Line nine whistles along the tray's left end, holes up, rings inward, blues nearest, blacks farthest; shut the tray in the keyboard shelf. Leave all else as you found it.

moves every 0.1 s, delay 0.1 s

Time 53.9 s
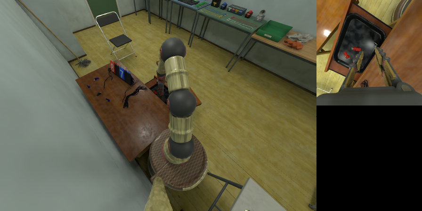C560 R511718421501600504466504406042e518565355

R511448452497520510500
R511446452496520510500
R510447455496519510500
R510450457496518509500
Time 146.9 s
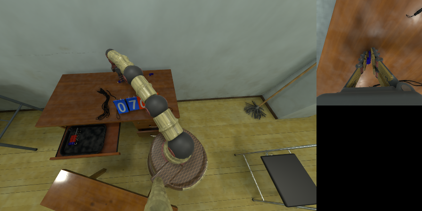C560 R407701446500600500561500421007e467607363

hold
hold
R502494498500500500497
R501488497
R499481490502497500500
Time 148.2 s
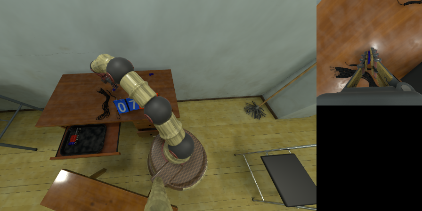C560 R397693410510597523590501456007e460574332

R483498433508477486500
R483497433507478486500
R484497433507478485500
R484498434506478484500
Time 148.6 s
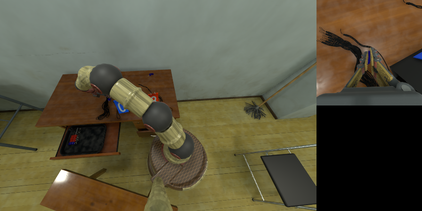C559 R390693383518590539598486486007e454570314

R483499433506479483500
R483499434505480482500
R483499434505481481500
R483498434505481480500
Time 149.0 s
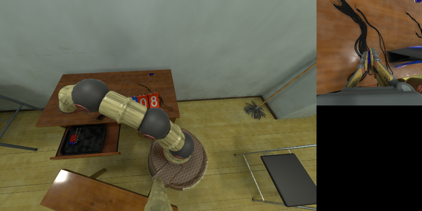C559 R383693357526581553592463513007e445573296

R483499434505482480500
R483501435504482479500
R484505438504483478500
R485515444503484478500
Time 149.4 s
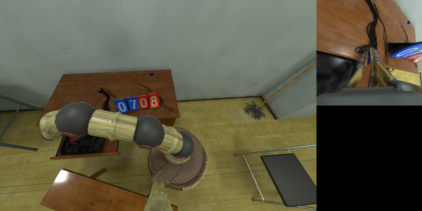C559 R377693334531570565575440528007e438580283

R487527450503486477500
R488540458503487476500
R489550464503487476500
R491552473502489480500
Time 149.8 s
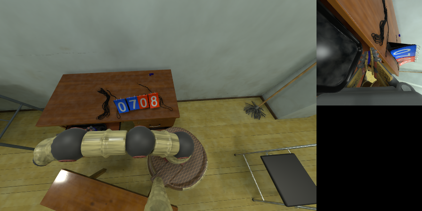C559 R370705311538553576540417538007e426607265

R493547481501492484500
R495536492500495491500
R495526500
R496515504
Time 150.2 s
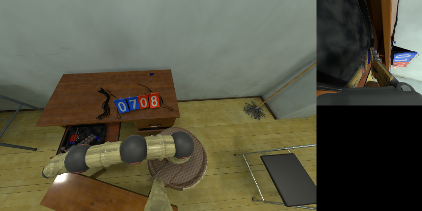C559 R367723304540544581519410540007e422629261

R498508503500500501506
R500503501
hold
hold
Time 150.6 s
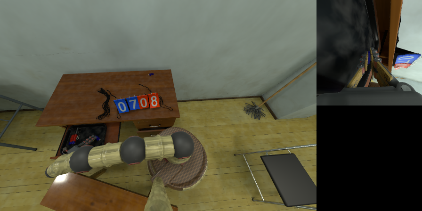C559 R365727305539544581519410540010e422632261

R501498501
hold
hold
hold
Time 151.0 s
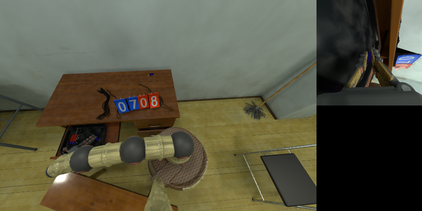C559 R365727305539544581519410540013e422632261

R496497499
R490496498
R484497497
R482496497500500500517
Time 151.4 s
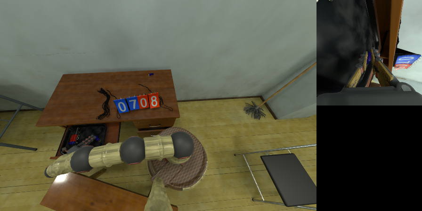C559 R362727304539544581519410540013e421637261

R488491497
R494484498
R500477498497500503500
R502476499492501507524
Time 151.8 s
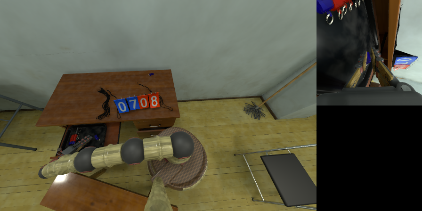C559 R358723303539544581519410540021e421637261

R506479500486503512500
R511487501480504515500
R514492501477505517500
R513493502476506518500
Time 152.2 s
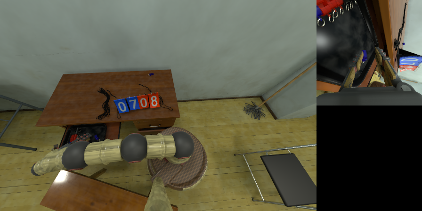C559 R360717303533566568535425556042e426608267

R513494501476507517500
R513494502475507516500
R514494502475507515500
R514495503475507515500
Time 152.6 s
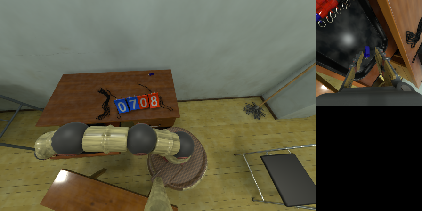C559 R365716304519590539554457572042e435585279

R513495503476507514500
R512496503477507512500
R509497502482505509500
R506498501488503506500
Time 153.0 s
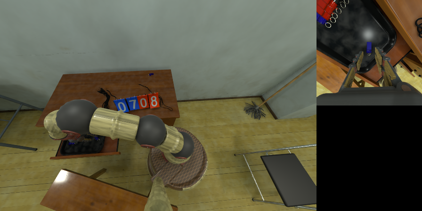C559 R369715305503600507566492575042e444573290

hold
R502498500498501501500
hold
R502498500
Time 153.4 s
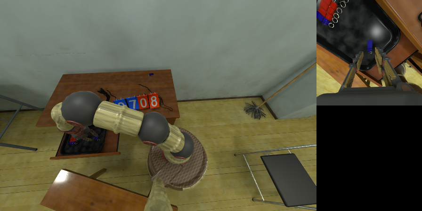C559 R370714305499600500568500573042e446572292

hold
hold
R501505500500502499492
R501513501500504499500
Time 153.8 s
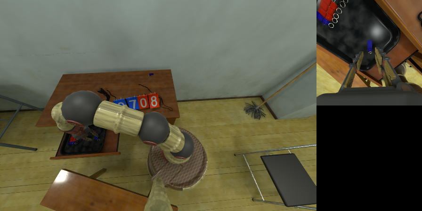C559 R370714305499600500568500573042e446572292

R501521502500505499500
R500523502500504500500
R500518501
R501511500500501501480
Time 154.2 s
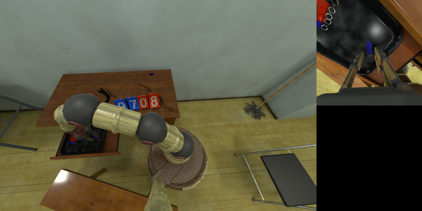C559 R370723306501600500572499569034e441579293

R501503500
R502501500
hold
hold
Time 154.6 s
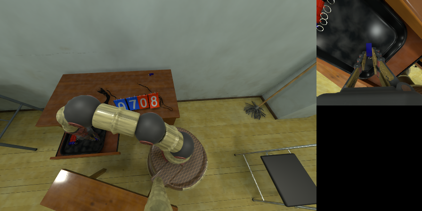C559 R369726306500600500573500569019e441580293

R501494500
R500488499
R494481496502496500500
R486479491505490500500
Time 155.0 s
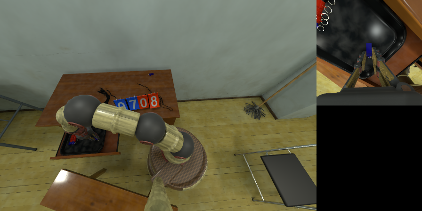C559 R369724306500600500573500569019e442579293

R469484482511479499500
R455492473516470498500
R446497468519465496500
R444498467520464495500
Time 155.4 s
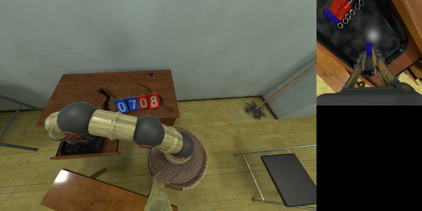C559 R358718299500599513553489584019e437581284

R446497469519465493500
R450497471518468492500
R462498478514476493500
R476499486510484496500
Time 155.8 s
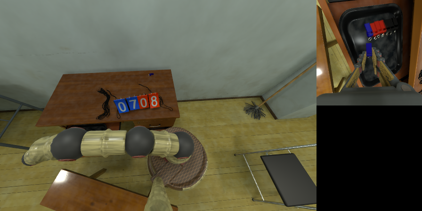C559 R335718286498592540502460592019e427603266

R490498494505492498500
hold
hold
hold
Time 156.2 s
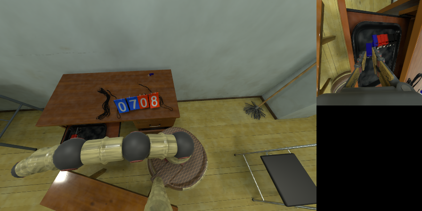C559 R330718283497589546492454588019e426607264

hold
hold
R500500501
R499502502
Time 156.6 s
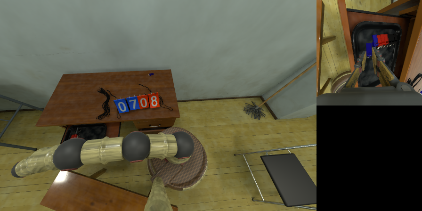C559 R330718283497589546492454589019e425607264

R497507503
R495510504500501501500
R493511505
R492510505
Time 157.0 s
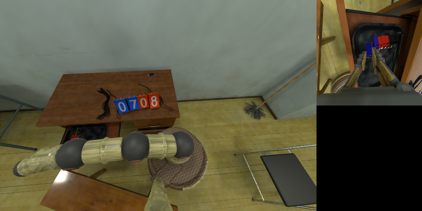C559 R328721284497589546492454589019e424611264

R493506504
R494503503
R496500502
R498500501499500501500
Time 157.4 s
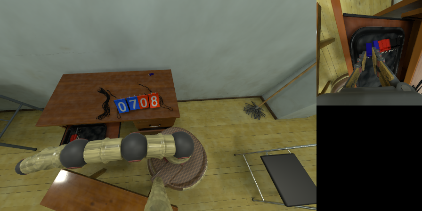C559 R325725286497589546493454589019e422618265

hold
R501498500500500500512
R501498501
R501497502
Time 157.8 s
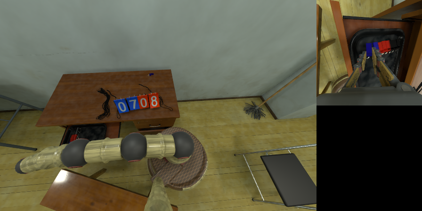C559 R324725286497589545493455589019e422619265

hold
hold
hold
hold
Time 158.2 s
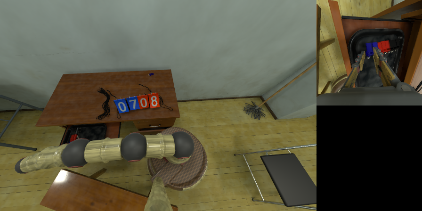C559 R324725287497589545493455589032e422619266

hold
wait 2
R499496503
R496495506
R497496508
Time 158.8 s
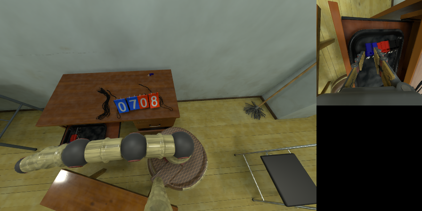C559 R323724288497589545493455589032e422620266

R500497508
R502493503
R503487498500500501500
R505477491499503502500
